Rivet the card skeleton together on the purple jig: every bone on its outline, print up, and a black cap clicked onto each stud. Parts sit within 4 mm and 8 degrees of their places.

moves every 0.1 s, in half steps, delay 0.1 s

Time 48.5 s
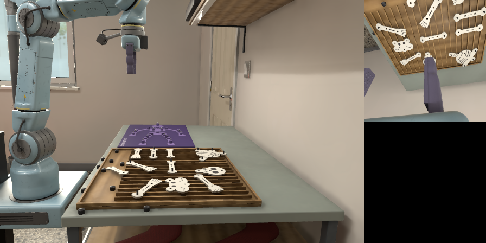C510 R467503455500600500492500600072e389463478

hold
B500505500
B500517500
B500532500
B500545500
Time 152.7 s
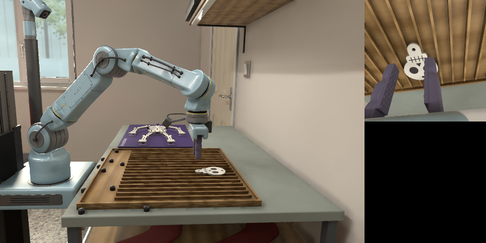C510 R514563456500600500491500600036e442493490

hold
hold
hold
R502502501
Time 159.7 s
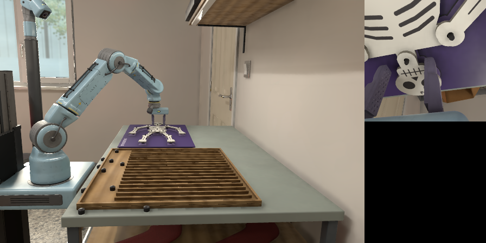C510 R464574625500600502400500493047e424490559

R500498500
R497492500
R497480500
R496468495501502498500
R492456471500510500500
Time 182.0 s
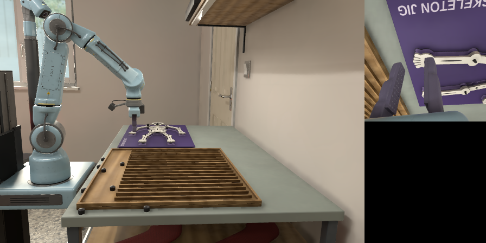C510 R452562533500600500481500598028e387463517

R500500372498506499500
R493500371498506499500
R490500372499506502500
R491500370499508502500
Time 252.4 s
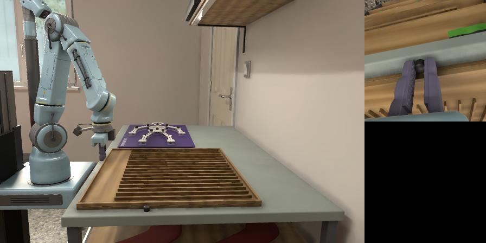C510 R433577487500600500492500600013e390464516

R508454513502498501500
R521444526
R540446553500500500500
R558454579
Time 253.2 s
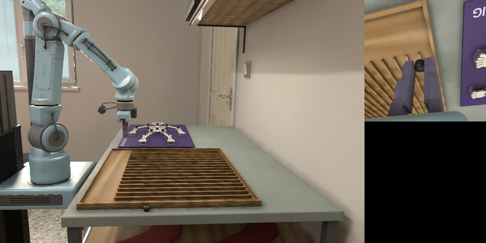C510 R451561511500600500492500600013e382463513

R574500601
R572500600
R574500601
R574500601
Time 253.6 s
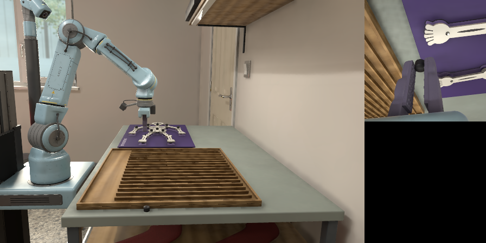C510 R466561534500600500491500600013e395467532

R573502599
R572504597
R559510580
R547516564
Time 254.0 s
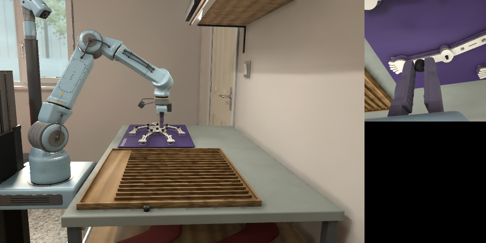C510 R481561555500600500491500600013e406475548

R531522539
R517524518
R507516508
hold
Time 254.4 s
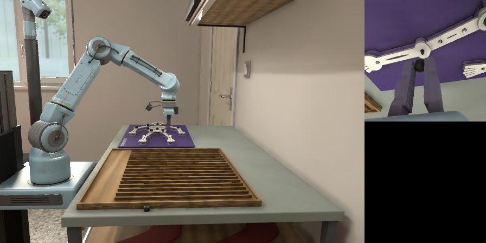C510 R487566563500600500491500600013e413480555

hold
hold
R500508500
R500516500
R500520500
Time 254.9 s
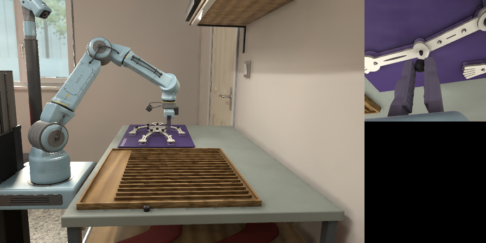C510 R487567563500600500491500600013e413481556

R500516500
R500514500e502508514
R500514500498500499500e502508514
R500518500
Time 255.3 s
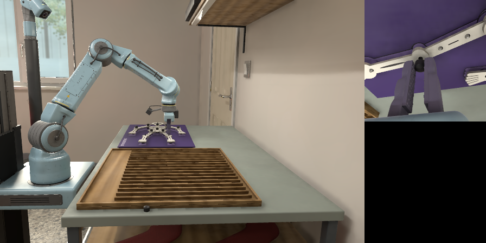C510 R487570563500600500492500600013e414482557

R498520499
R500522500
R500526500
hold
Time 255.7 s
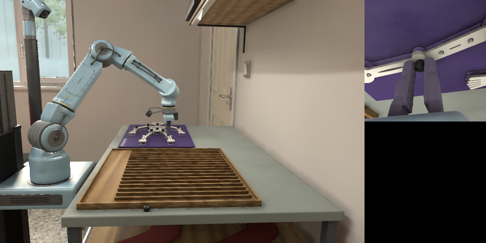C510 R487572563501600500491500600013e415483558

R500524500
R500512500
R500500500500500503500
R498498499
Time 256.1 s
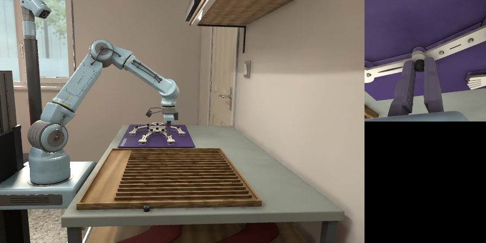C510 R487572563501600500492500600013e414483558

hold
hold
hold
R500498500500500500515
hold
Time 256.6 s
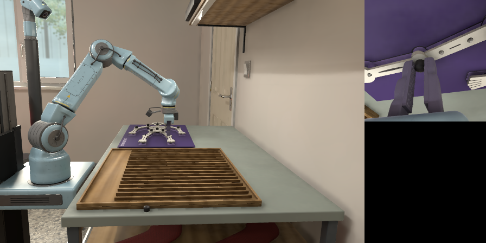C510 R487572563500600500492500600013e414483558

hold
hold
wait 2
R500500503
R501498506
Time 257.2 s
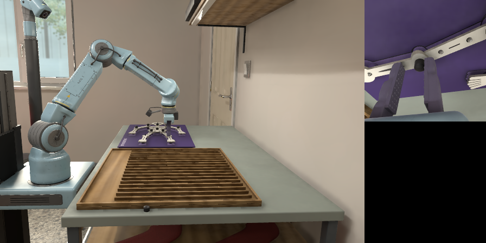C510 R487572563500600500492500600028e414483558

R499488504
R499476502
R500466487500498500500
R499462462500492500500
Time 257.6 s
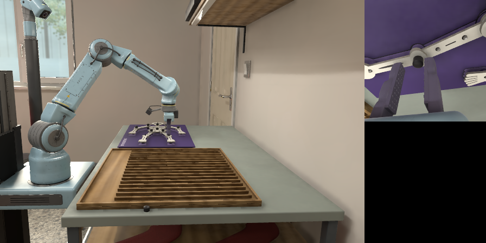C510 R487569563500600500492500600028e413482557

R497466428500484500500
R496476396500476500500
R497490382500472500500
R496498374500470500500e506484442
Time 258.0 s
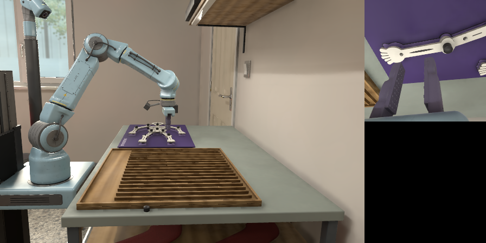C510 R486562549500600500480500598028e412477548

R496500374500468500500e508488446
R496500374500468500500e511490446
R496500374500466500500
R496500374498466499500
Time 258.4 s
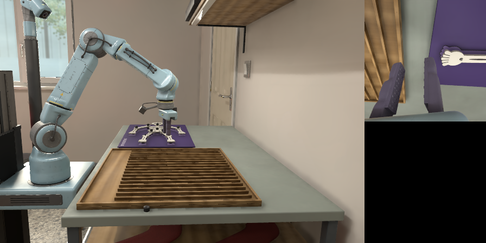C510 R486562522500600500458500591028e414474535

R497500372498464499500
R496500374500464500500
R496500374500464500500
R496500376500464500500
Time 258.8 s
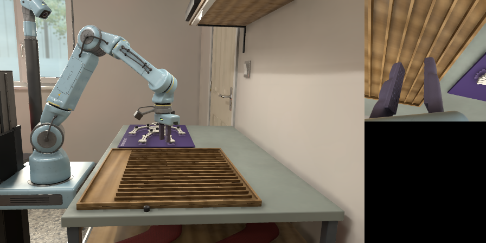C510 R485562494500600500436500577028e418473522

R496500376498462499500e528514446
R497500372498462499500
R496500374500464500500
R496500374500464500500
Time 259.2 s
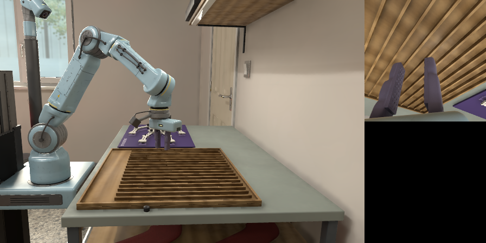C510 R484562467500600500417500556028e424476510

R496500374498464499500
R496498376498464499500
R497500372500466500500e525538421
R497500375500468500500e523544420
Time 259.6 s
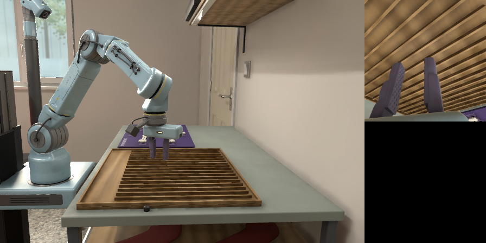C510 R484562439500600500405500532028e429482493

R496500374498468499500e518548413
R496500374498468499500
R496502386500472500500
R498506410500480500500
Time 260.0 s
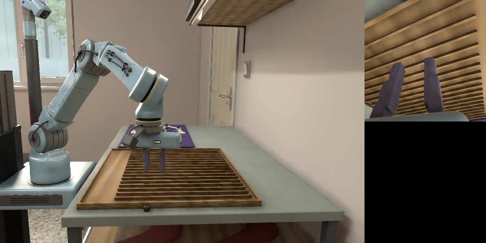C510 R483562411500600500400500508028e433492474

R500506427500484500500e489544426
R499512439500486500500e477538427
R495520451498490499500e478530443
R499520474e487520468
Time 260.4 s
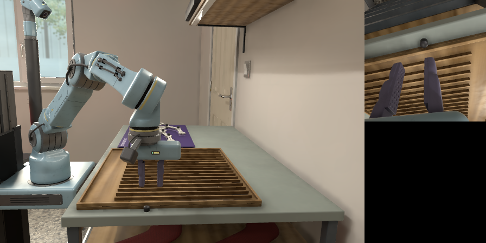C510 R482564394500600501400500495028e431503457

R501510488
hold
hold
hold
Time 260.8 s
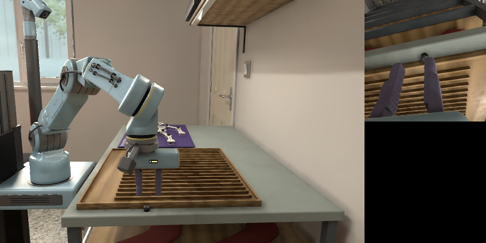C510 R482566390500600500400500493028e430506453

R498518516500498500497
R495534529500498500497e487478508
R495538529500498500497e486482505
R495536519e493490502
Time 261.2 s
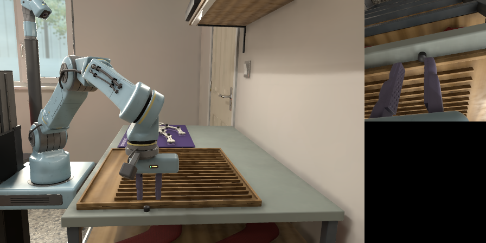C510 R482571394500600500400500492028e428503454

R499534512
R499526504
R499518502
R500512500
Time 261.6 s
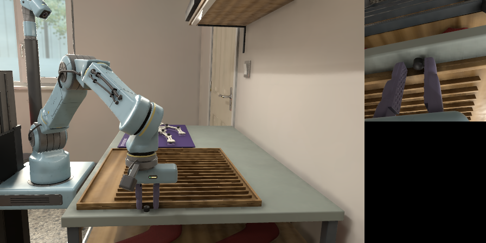C510 R481578396500600500400500491025e428502454

R500506500
hold
R500500500
hold
hold
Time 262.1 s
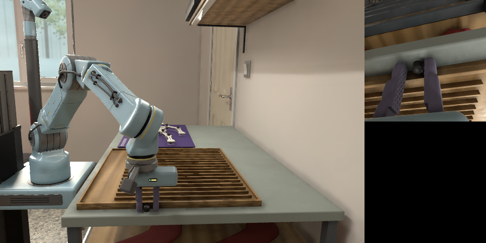C510 R481579396500600500400500491025e428503454

hold
R500500500500500500475
hold
hold
hold
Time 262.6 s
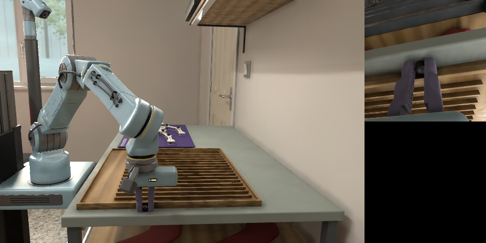C510 R481579396500600500400500491013e428503454

hold
hold
R500492500
R500476500
